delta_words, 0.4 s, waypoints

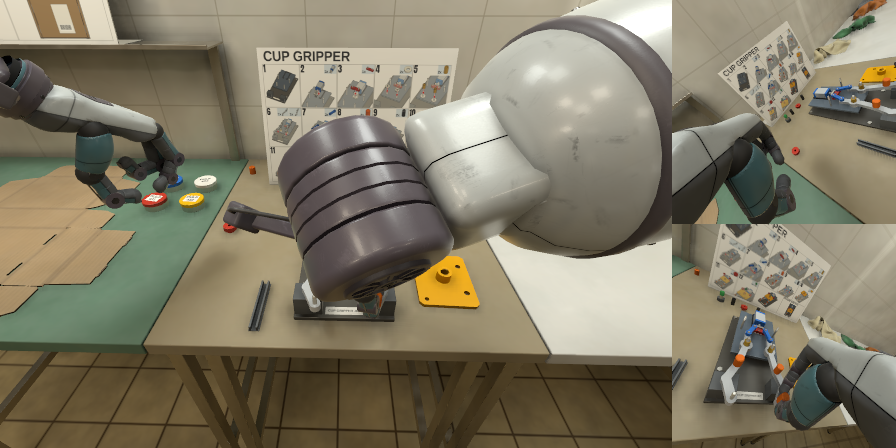R 52 319 271, 2 100 4, 46 -5 89, 3, tips 20 42 153, 24 75 155, 9 56 79. L -285 248 405, 0 100 0, -52 0 -85, 8, tips 24 -38 134, 26 -78 135, 8 -54 93. Base. Camera 393, 0 60 80, 100 0 0

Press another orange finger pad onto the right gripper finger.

R right 0 open 9t501494500i499506500m500499507 L right 0 open 1t500500500i500500500m500500500
